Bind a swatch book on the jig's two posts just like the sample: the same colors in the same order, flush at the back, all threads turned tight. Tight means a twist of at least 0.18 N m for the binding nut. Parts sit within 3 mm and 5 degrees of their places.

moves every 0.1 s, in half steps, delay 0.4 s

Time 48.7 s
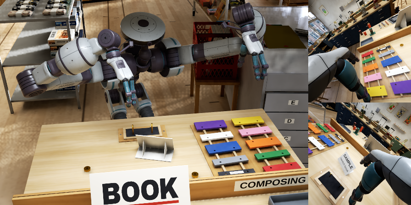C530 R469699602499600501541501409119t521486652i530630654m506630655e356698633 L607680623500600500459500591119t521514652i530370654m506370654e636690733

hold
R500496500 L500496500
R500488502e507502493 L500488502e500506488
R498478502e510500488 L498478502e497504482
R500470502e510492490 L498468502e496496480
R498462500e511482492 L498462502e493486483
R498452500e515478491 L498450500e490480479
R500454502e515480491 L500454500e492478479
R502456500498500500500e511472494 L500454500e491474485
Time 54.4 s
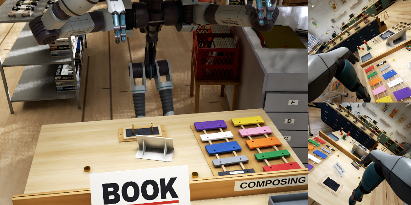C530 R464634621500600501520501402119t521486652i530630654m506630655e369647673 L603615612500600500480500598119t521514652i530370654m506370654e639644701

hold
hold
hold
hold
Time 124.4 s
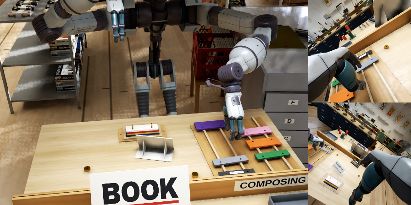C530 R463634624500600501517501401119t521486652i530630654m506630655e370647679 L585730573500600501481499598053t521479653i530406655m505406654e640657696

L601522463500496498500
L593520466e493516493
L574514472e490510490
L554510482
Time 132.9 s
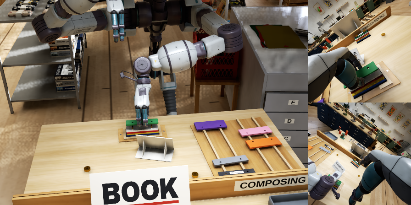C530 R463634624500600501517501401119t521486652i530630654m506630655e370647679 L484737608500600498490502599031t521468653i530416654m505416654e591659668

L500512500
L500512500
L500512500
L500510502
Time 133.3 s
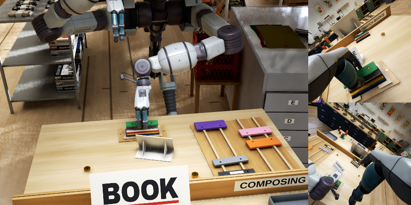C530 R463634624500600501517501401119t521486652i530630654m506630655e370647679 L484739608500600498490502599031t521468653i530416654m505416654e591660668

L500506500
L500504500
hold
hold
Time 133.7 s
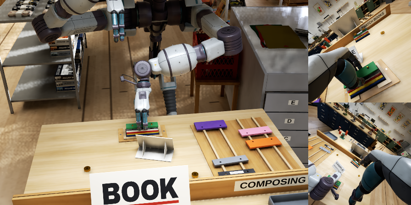C530 R463634624500600501517501401119t521486652i530630654m506630655e370647679 L484741608500600498490502599031t521468653i530416654m505416654e590662668

Lt500490498i500506499m501504499
Lt500497500i500502500m500501500
Lt500501500i500499500m500499500
hold
Lt500501500i500499500m500499500
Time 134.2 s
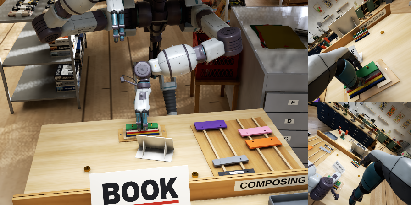C530 R463634624500600501517501401119t521486652i530630654m506630655e370647679 L484742608500600498490502599031t521468653i530416654m505416654e590663668

Li500499500m500499500
Lt500503500i500497500m500497500
Lt500507500i500494500m500494500
Lt500505500m500495500
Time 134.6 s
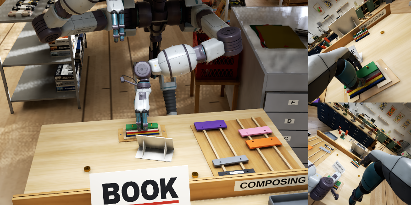C530 R463634624500600501517501401119t521486652i530630654m506630655e370647679 L484742608500600498490502599035t521470654i530415654m506415655e590663668

Li500497500
hold
hold
hold
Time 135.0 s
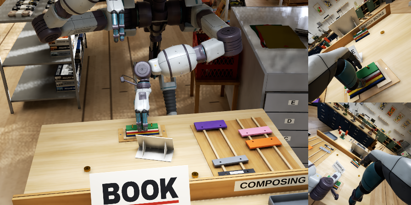C530 R463634624500600501517501401119t521486652i530630654m506630655e370647679 L484742608500600498490502599043t521474654i530410655m505410655e590663668

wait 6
L500496500e500490500
L500488500
L500470500
L502454500
L507430495e511458504
L516418487e515448505
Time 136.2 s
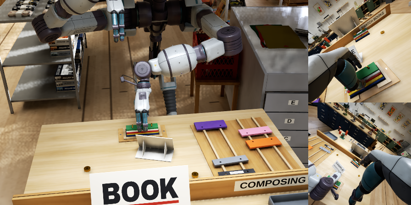C530 R463634624500600501517501401119t521486652i530630654m506630655e370647679 L484741608500600498490502599046t521475654i530409655m505409655e590662668

L534426473
L554452460502500500500
L573470442
L583486432e548492519
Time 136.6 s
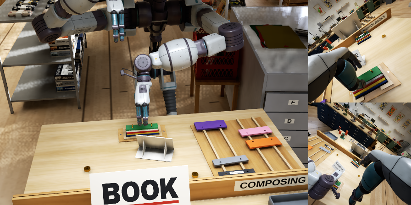C530 R463634624500600501517501401119t521486652i530630654m506630655e370647679 L485730607500600498490502599046t521475654i530409655m505409655e591657668

L592498428500498500500e546498520
L592498428500498500500e542500519
L591502430e540508517
L590502428e533506514
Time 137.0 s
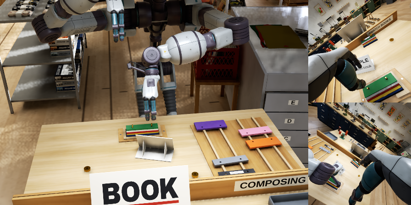C530 R463634624500600501517501401119t521486652i530630654m506630655e370647679 L496721599500600498490502599046t521475654i530409655m505409655e598651671

L590500426500498500500
L590498426
L590502428
L592504428498498500500e516508507
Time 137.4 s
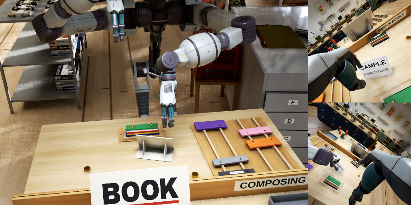C530 R463635624500600501517501401119t521486652i530630654m506630655e370647679 L515721584500600499489501599046t521475654i530409655m505409655e607651674

L590510428e509510502
L588516429e504516501
L587530431500498500500e497526496
L587532431e491528494
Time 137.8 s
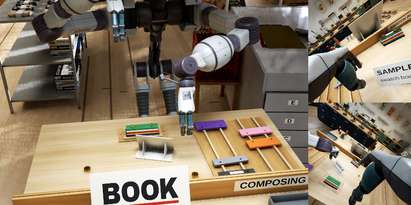C530 R463634624500600501517501401119t521486652i530630654m506630655e370647679 L533721569500600500489500599046t521475654i530409655m505409655e612653677

L585538431e484532491
L585538431e477534488
L583540432e466536484
L583540432498498498500e456538482
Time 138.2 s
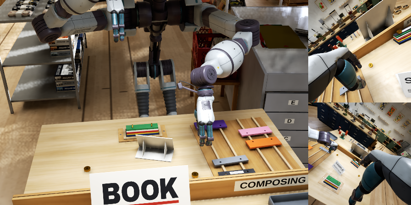C530 R463634624500600501517501401119t521486652i530630654m506630655e370647679 L551725555500600500487500599046t521475654i530409655m505409655e613656677

L578536437e447536475
L569534442
L549524458
L530516474
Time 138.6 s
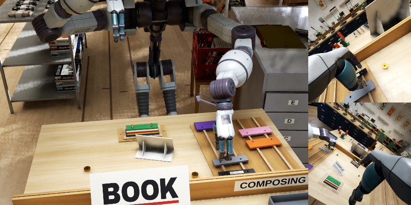C530 R463634624500600501517501401119t521486652i530630654m506630655e370647679 L569733541499600500487500599046t521475654i530409655m505409655e608663674

L512506488
L503502495
L498500500500500500500
hold
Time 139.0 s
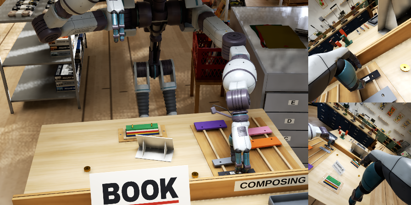C530 R463635623500600501517501401119t521486652i530630654m506630655e370647679 L582739531499600500486500599046t521475654i530409655m505409655e596670670

hold
L500502498
hold
hold
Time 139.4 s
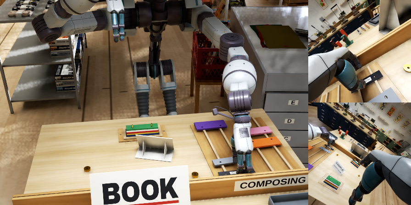C530 R463634624500600501517501401119t521486652i530630654m506630655e370647679 L583739530500600500486500599046t521475654i530409655m505409655e593671669

hold
L499506506t500496500i500502500m500502500
L498516513t500497500i499500500m500501500
L499530518t500493499i499503500m500502500
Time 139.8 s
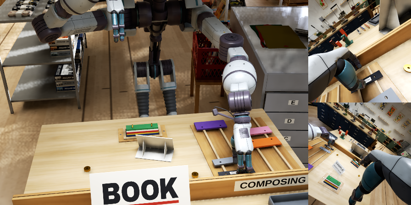C530 R463634624500600501517501401119t521486652i530630654m506630655e370647679 L583739530500600500486500599046t521475654i530409655m505409655e593671669

L497536519t500498500i500501500m500502500
L501536514t500498500m500501500
L499532506t500496499i500503499m500502499
L498526500t500501500i500502500m500501500
L498522500m500501500
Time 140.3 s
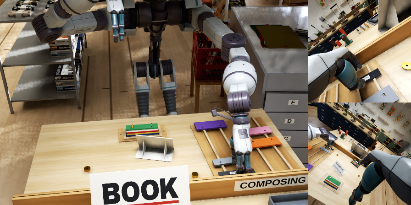C530 R463634624500600501517501401119t521486652i530630654m506630655e370647679 L582742532500600500486500599042t521472654i530410655m505410655e597672670

L500512500
hold
hold
hold
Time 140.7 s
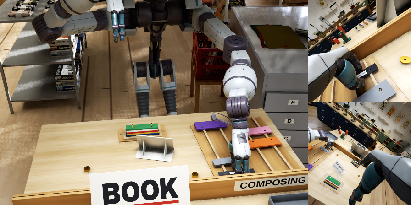C530 R463634624500600501517501401119t521486652i530630654m506630655e370647679 L582749534500600500486500599035t521468653i530413654m506412654e598676672

hold
Lt500496500i500503500m500503500
Lt500495500i500505500m500505500
Lt500495500i500505500m500505500
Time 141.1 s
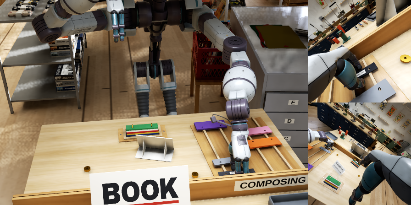C530 R463634624500600501517501401119t521486652i530630654m506630655e370647679 L583750534500600500486500599038t521471653i530413655m506412654e598677672

Lt500495500i500505500m500505500
Lt500496500i500505500m500505500
Lt500496500i500505500m500505500
Lt500497499i500502499m500500499
Lt501491498i500504499m500501499
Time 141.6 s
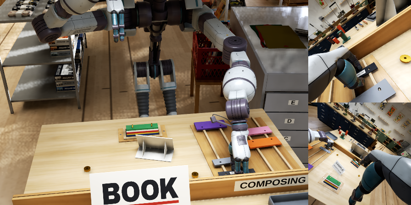C530 R463634624500600501517501401119t521486652i530630654m506630655e370647679 L582750534500600500486500599029t521467653i530417655m506417654e598676672

Lt501486496i500507498m500502499
Lt501485496i500508498m500504499
L500494500i500510497m501506498
L500482500
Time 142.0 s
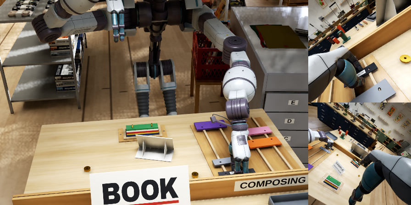C530 R463634624500600501517501401119t521486652i530630654m506630655e370647679 L582750534500600500486500599025t521466654i530420655m506420655e598676672

L496458503e514470501
L489434508500504500500e527456505
L473418521500518500500e545452512
L452418539502538500500
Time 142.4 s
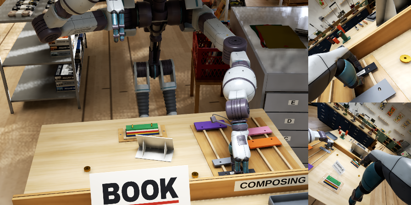C530 R463634624500600501517501401119t521486652i530630654m506630655e370647679 L582750534500600500486500599023t521463653i530420655m506419655e598676672

L438430550500554500500
L434446551500564500500
L434464551502568502500
L432470549502568502500e514508508
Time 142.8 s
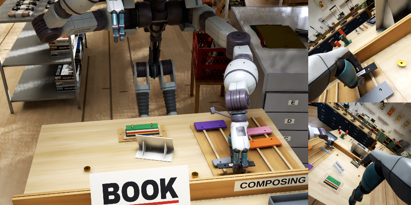C530 R463635624500600501517501401119t521486652i530630654m506630655e370647679 L580739536500600500491500600023t521463653i530420655m506419654e604669673

L432476551502568502500e505510503
L432478551502570502500e491514496
L431482554502570502500e482518493
L428486552502570502500e473516489
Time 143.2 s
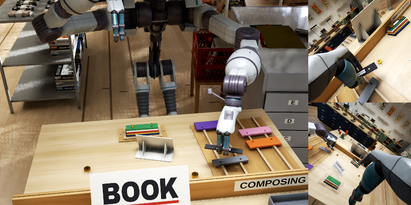C530 R463634624500600501517501401119t521486652i530630654m506630655e370647679 L567727546501600499532500595023t521463653i530420655m506419654e613666677

L428490552502568502500e466514484
L428498552502568502500e458516479
L429498554502570502500e451512479
L429500554502570502500e443508476
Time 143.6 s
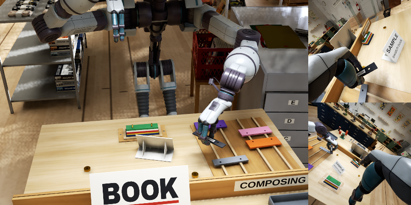C530 R463634624500600501517501401119t521486652i530630654m506630655e370647679 L554722556501600499572500570023t521463653i530420655m506419654e613669677

L427502554502570502500t502486496
L426502552502568500500
L429502554502568500500
L429502554502568500500
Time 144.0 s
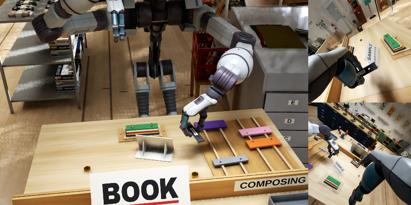C530 R463634624500600501517501401119t521486652i530630654m506630655e370647679 L540721567501600499596500529023t521463653i530420655m506419654e607671674

L429502554504570499500e418492477
L426502552504570499500e412486478
L426500552502568500500
L427502554502568500500
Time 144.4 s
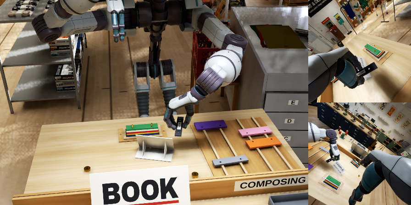C530 R463634624500600501517501401119t521486652i530630654m506630655e370647679 L525721577500600498598500482023t522463653i530420655m506420654e595673670

L427502554502570498500
L427502554502570498500e415486489
L427508554502566500500e423474492
L429520554502562500500e430470495
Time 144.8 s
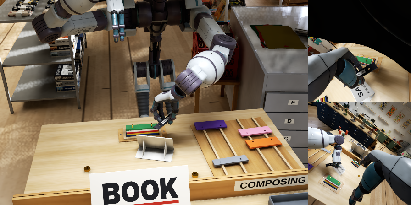C530 R463634624500600501517501401119t521486652i530630654m506630655e370647679 L511721588499600499579500438023t522463653i530420655m506420654e580671666

L437538546500552500500e440484497
L452558535500538498500e451510499
L469562522502524500500e464526503
L484550511502512500500e478524502
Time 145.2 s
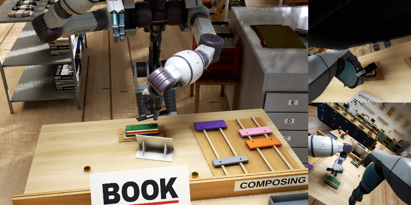C530 R463635624500600501517501401119t521486652i530630654m506630655e370647679 L497721599499600499542500409023t522463653i530420655m506420654e565669664

L496526503e492512501
L498512502
hold
hold
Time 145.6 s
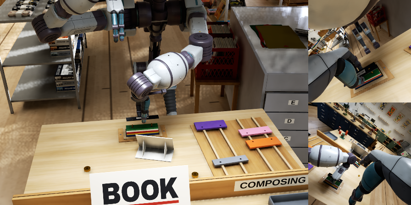C530 R462635624500600501517501401119t521486652i530630654m506630655e370647679 L486731607500600500514500401023t522463653i530420655m506420654e554669663

hold
hold
hold
hold
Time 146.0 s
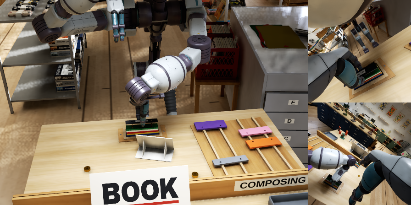C530 R463634624500600501517501401119t521486652i530630654m506630655e370647679 L486735607500600500512500401023t522463653i530420655m506420654e553671664

hold
L502502500t503486496
L502506500
L502510500502500500500
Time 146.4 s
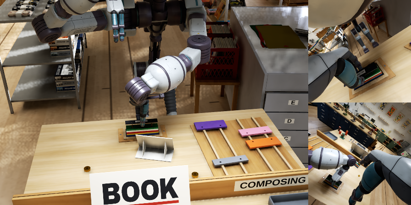C530 R463635624500600501517501401119t521486652i530630654m506630655e370647679 L485735607500600500513500401023t522463653i530420655m506420654e553671664

L502510500
L502510500502500500500
L502510500
L500510500
L500510500
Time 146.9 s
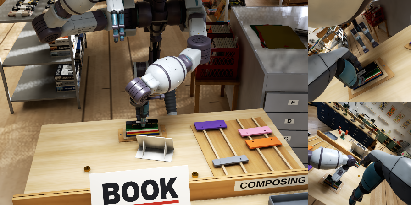C530 R463634624500600501517501401119t521486652i530630654m506630655e370647679 L486736607500600500513501401023t523463653i530420655m506420654e553671664

L500508500
L500508500t501486497
hold
L500504500
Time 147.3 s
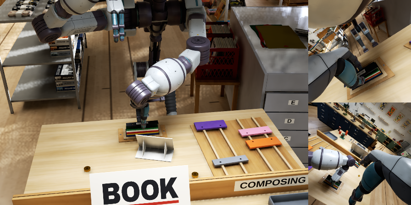C530 R463634624500600501517501401119t521486652i530630654m506630655e370647679 L486738607500600501513501401023t523463653i530420655m506420654e552673664

hold
hold
hold
hold
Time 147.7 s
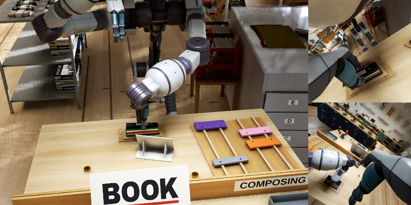C530 R463634624500600501517501401119t521486652i530630654m506630655e370647679 L486739607500600501513501401023t523464653i530420655m506420654e552674664

L500502500500502498500
L500502500500504498500
L500502500500506498500
L500500500502506498500
L500500500501504496500
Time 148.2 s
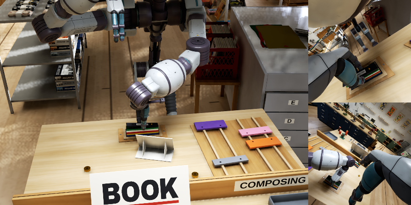C530 R463634624500600501517501401119t521486652i530630654m506630655e370647679 L486740607500600501512501401023t523464653i530420655m506420654e552674664

L498500498501502494500t500486496
L498500500501500492500
L498500500501500492500
hold
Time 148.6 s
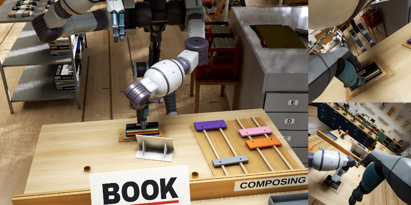C530 R463634624500600501517501401119t521486652i530630654m506630655e370647679 L486740607501600502509502400023t523464653i530420654m506420654e550673664

hold
hold
hold
Ri499500500m500492500
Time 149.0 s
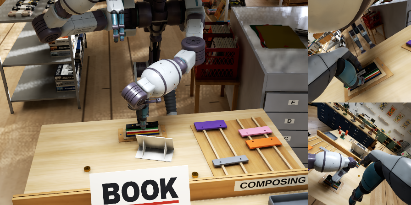C530 R463634624500600501517501401119t521486652i530630654m506630655e370647679 L486740607506600502509502400023t522464653i530420654m506420654e547673664

Ri496500500m500468494
Ri493500499m501438471
Ri493500499m502436445
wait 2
Rm501497491
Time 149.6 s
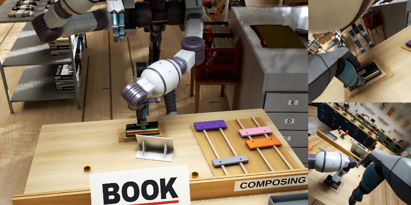C530 R463634624500600501517501401117t521486652i529629654m506619654e370647679 L486740607506600502509502400023t522464653i530420654m506420654e546673664

Rm501499493
hold
hold
hold
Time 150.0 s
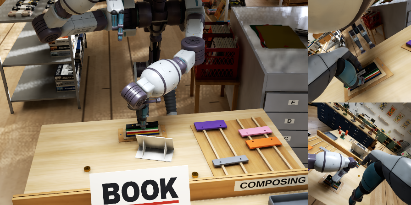C530 R463634624500600501517501401086t521486652i522629653m508555600e370647679 L486740607506600502509502400023t522464653i530420654m506420654e546673664

hold
hold
hold
hold
hold
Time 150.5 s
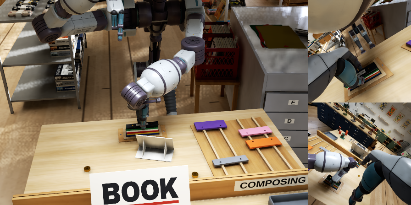C530 R463634624500600501517501401085t521486652i522629653m509554593e370647679 L486740607506600502509502400023t522464653i530420654m506420654e546673664

hold
Lt500486496m500504499
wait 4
Rt500501500i500492502 Lt500489497i499508498m500503499
Rt500505501i500488502 Lt500496499i500503499m500501500
Rt500508501i500486501 Lt500501500i500499500m500499500
Rt500510501i500488500
Rt500510501i500490500 Li500499500
Rt500510500i500490500 Lt500501500i500499500m500498500
